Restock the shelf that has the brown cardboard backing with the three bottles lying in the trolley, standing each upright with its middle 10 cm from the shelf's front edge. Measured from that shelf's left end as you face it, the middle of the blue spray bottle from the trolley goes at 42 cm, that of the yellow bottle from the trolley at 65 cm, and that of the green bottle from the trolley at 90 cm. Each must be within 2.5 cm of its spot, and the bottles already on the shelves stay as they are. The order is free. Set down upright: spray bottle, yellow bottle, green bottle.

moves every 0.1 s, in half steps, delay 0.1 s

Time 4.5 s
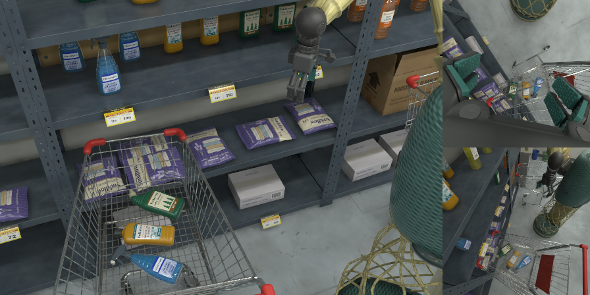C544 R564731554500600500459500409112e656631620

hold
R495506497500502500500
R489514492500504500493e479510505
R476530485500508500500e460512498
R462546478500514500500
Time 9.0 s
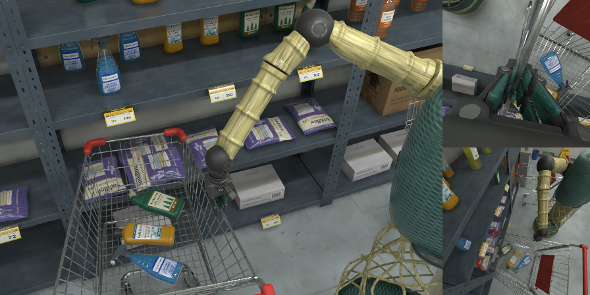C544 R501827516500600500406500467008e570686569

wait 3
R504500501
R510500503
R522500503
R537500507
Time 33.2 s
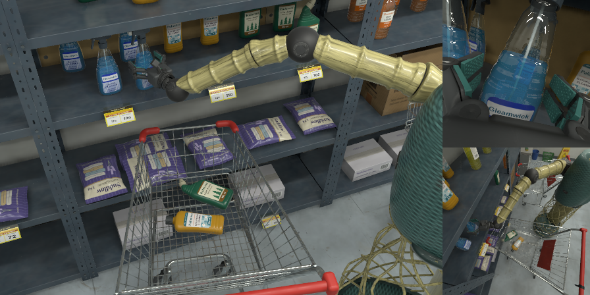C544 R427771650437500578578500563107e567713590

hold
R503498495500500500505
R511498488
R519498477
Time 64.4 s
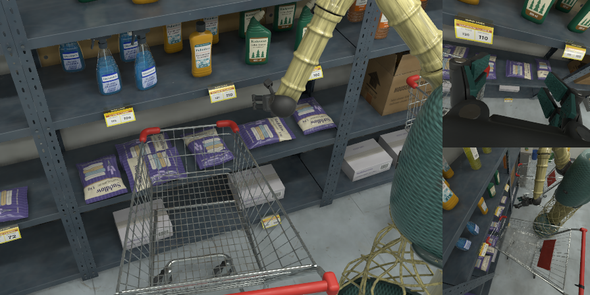C544 R546784604489559580599496516091e604645588

R504516397460498494500
R505516396460498494487
R505516396460496494500
R505516396460496494500
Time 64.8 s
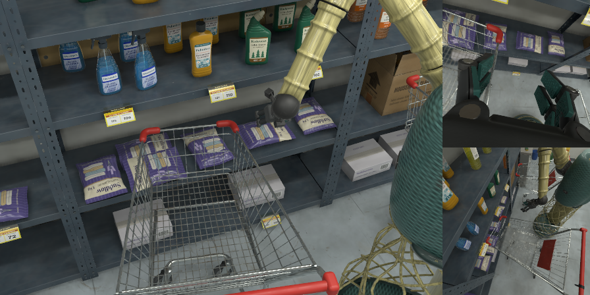C544 R547787582491579561598496519079e607645595

R506516394461496492500
R505516393461496492500
R504516395460496494500
R505518396460496494500
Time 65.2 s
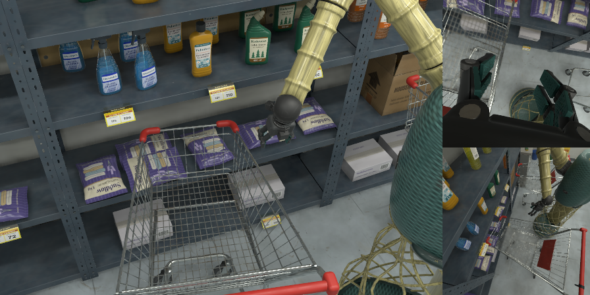C544 R549790559494593537597497523078e607649602

R504522397463498493500
R503530399467498494500
R503544399472498495500
R506552406475498497500
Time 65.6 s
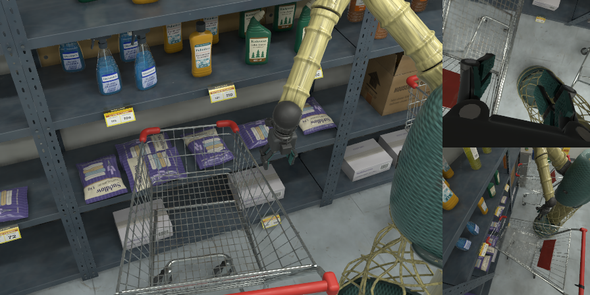C544 R550795538498599514597499526078e602658607

R505554417480498498500
R503548433484498498500
R502534452
R499520470493500500500
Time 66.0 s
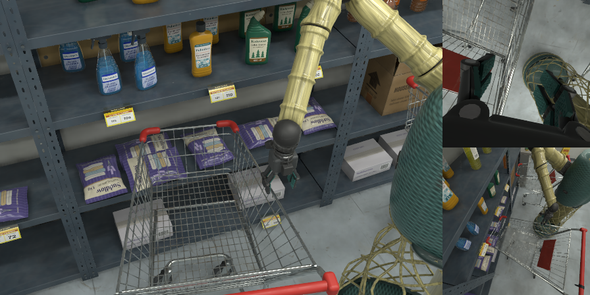C544 R551806522500600502596500527078e592668603

R499508487
hold
hold
hold
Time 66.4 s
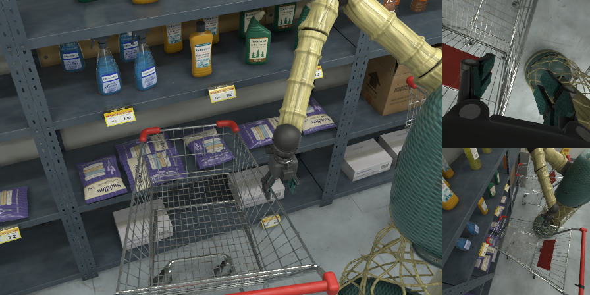C544 R551808519500600500596500527078e589670602

R500500497
hold
R500502500
hold
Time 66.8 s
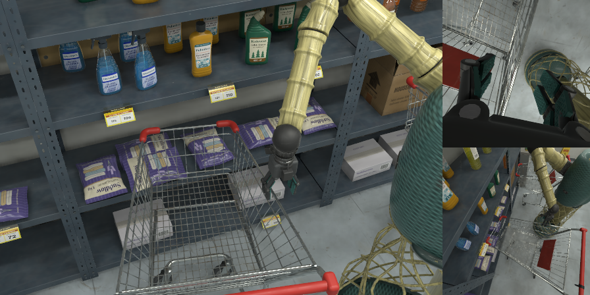C544 R551808519500600499596500527078e589670602

hold
R500500500500500500478
R500506500
R500514500500500500460
R500528500500500500469
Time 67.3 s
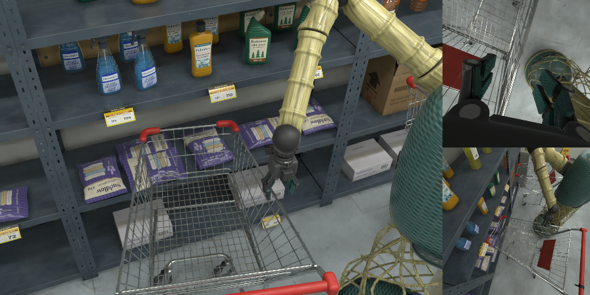C544 R551808519500600499596500527067e589671602

R500538500
R501546498e479528492
R503552500
R502548501
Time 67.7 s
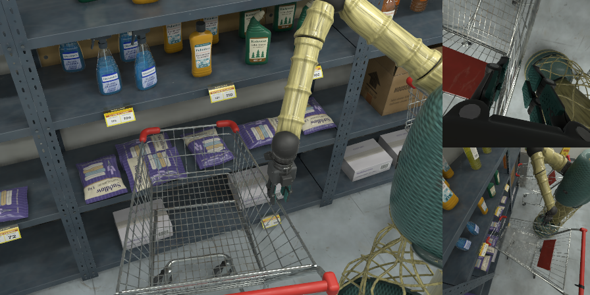C544 R551816519500600499596500527036e585675600

R500538500
R501524498
R500514500
hold
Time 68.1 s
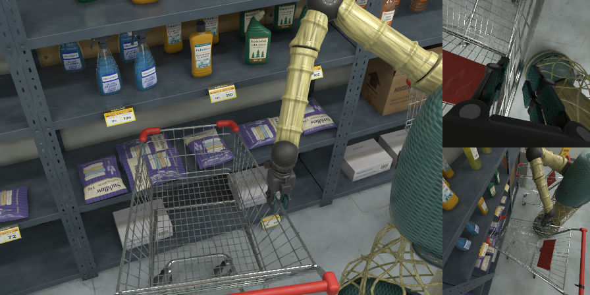C544 R551825519500600499596500527036e582680598

hold
R501500498500500500464
hold
hold
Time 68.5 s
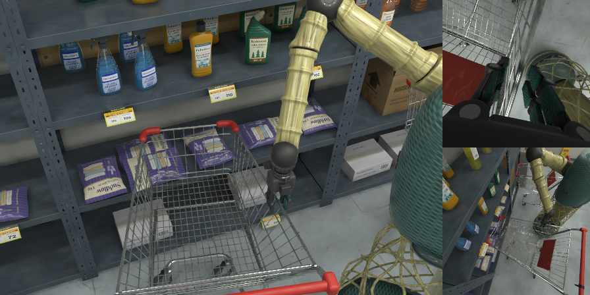C544 R551825519500600499596500527033e581681598

hold
R497500500
R494500498
R488498496
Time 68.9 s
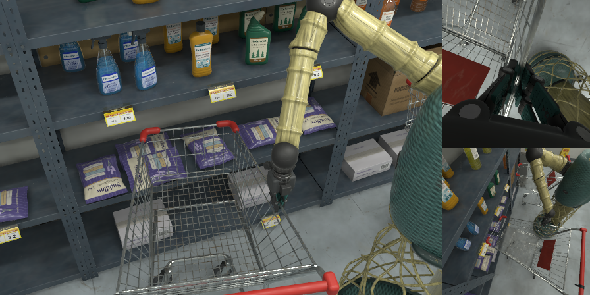C544 R551826519500600499596500528008e581681598

R477498494
R467498491500500500500
R455498488
R447498485
